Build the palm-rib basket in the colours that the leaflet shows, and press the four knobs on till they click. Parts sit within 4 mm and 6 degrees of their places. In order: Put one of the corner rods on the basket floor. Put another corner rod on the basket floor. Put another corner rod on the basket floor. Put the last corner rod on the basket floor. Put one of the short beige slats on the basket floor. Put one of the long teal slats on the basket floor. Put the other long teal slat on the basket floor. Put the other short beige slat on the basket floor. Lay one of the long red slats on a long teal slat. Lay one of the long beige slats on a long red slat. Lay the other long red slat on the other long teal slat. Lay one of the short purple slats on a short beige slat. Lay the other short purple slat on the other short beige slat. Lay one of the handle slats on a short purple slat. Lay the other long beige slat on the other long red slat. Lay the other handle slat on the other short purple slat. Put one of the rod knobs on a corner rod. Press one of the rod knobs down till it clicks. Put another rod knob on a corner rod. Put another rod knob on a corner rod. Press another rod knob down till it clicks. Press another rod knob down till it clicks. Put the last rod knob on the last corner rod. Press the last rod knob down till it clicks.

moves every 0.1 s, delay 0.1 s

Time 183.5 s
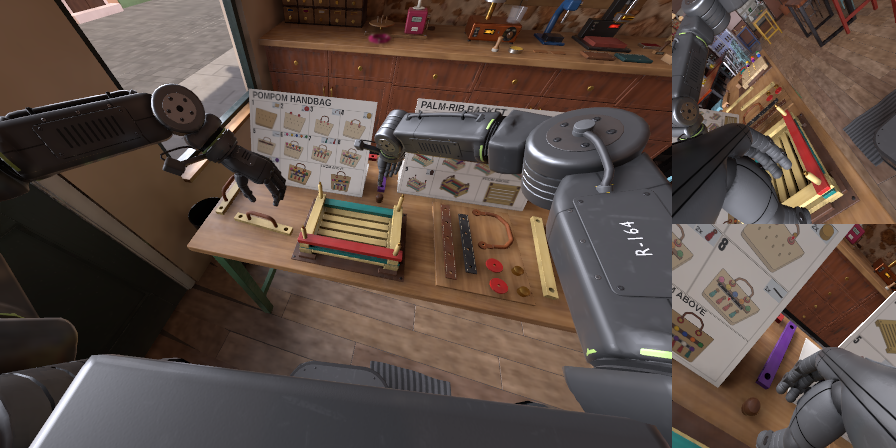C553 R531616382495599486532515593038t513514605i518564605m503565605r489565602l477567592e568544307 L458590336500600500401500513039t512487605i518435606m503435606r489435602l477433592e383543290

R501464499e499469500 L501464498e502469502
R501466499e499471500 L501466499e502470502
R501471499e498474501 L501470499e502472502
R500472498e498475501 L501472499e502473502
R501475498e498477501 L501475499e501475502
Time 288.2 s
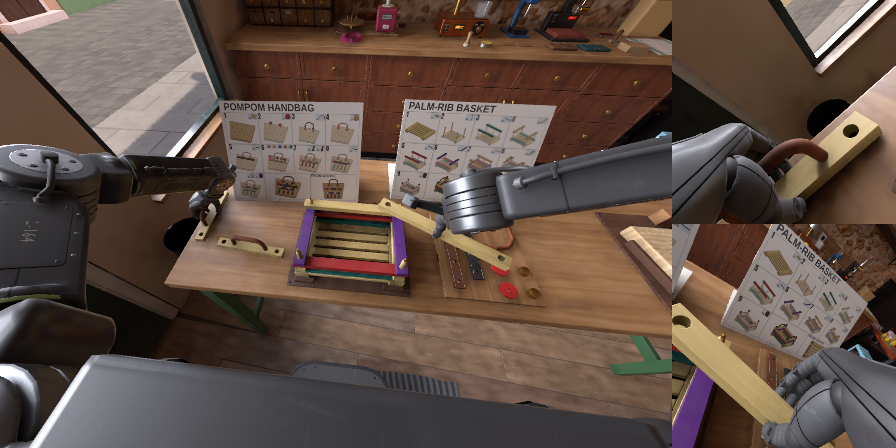C553 R544596321500600501547499588022t513521604i518556605m503556605r490555602l476553592e593512282 L397640370500600500599500490022t513478604i518444605m503444605r490443602l477447591e399554307

R412489485499473501500e434479527
R416499486499475501500e436492528
R424510487499478501500e440504529
R444520490500483501500
R465524492500488502500e473523524
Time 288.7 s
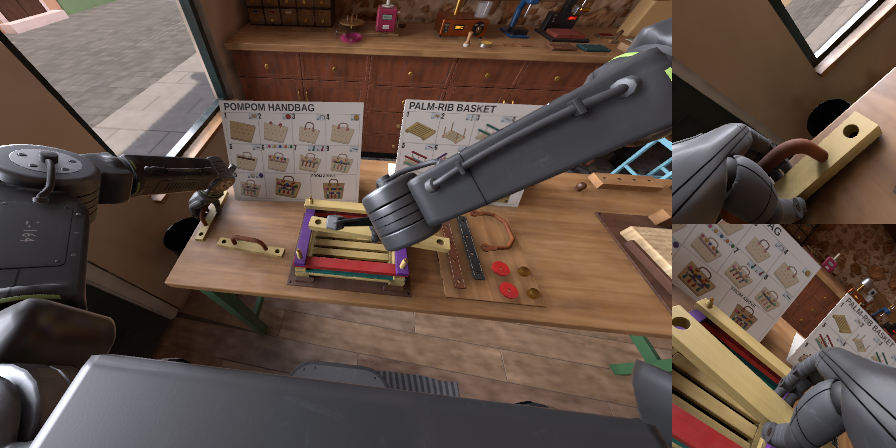C553 R511594317501600500513500599022t513521604i518556605m504556605r490555602l476553592e567508294 L397640370500600500599500490022t513478604i518444605m503444605r490443602l477447591e400554307

R484520495e489521516
Re498514509
hold
hold
hold
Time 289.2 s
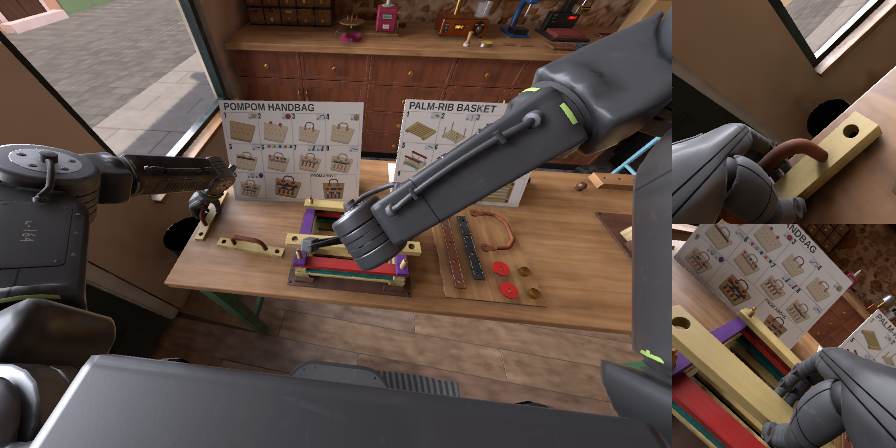C553 R504600315500600500506500600022t513521604i518556605m504556605r490555602l476553592e564513298 L397640370500600500599500490022t513478604i518444605m503444605r490443602l477447591e400554307

hold
hold
Lt501489498m501504499r500502499
R502500499
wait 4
R500505498500501499500
R500510498500502499500
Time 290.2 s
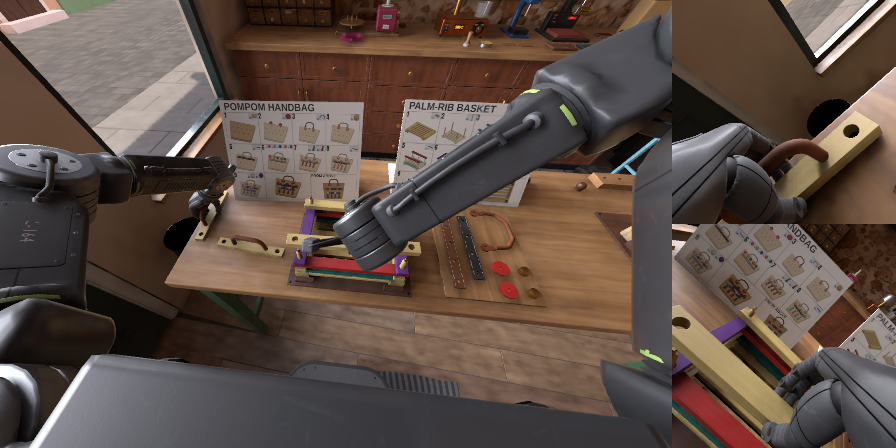C553 R504601315499600500506500600022t513521604i518556605m504556605r490555602l476553592e565513298 L397640370500600500599500490022t513478605i518444605m504444605r490444602l477447591e400554307

R500514498t501511497m500496498r500498499
R500516498
R500515498500501500500 Lt501488497r500501500
R501515498
R501513499
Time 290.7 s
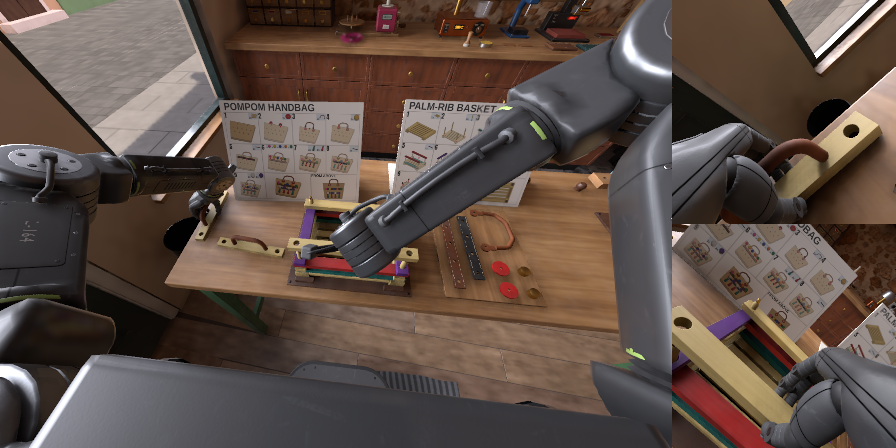C553 R504606315500600500508500600022t513521604i518556605m504555604r489555602l476553592e562517301 L397640370500600500599500490022t513478605i518444605m504444605r490444602l477447591e400554307

R501512499
R501508499
hold
hold
hold
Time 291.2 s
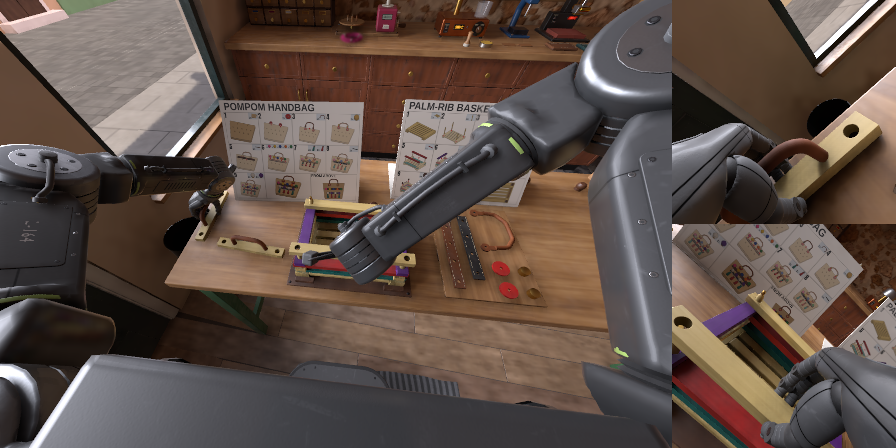C553 R504610315500600499508500600022t513521604i518556605m504555604r489555602l476553592e561520303 L397640370500600500599500490022t513478605i518444605m504444606r490444602l477447591e400554307

hold
R501510499
R501519500e494515507
R501522500e491516507
R501516499t500512497m500497499r500499500
R501509499
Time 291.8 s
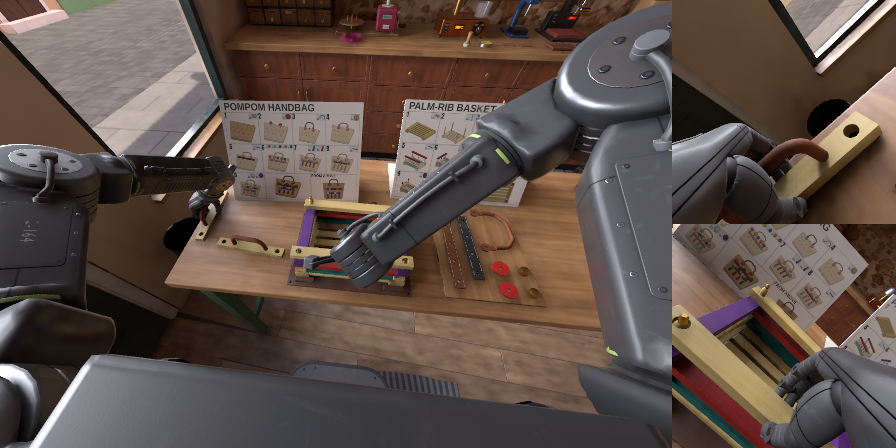C553 R504616315500600499508501600022t513521604i518555605m504555604r489555602l476553592e559524304 L397640370500600500599500490022t513478605i518444605m504444606r490444602l477447591e400554307

hold
hold
hold
hold
L501489499
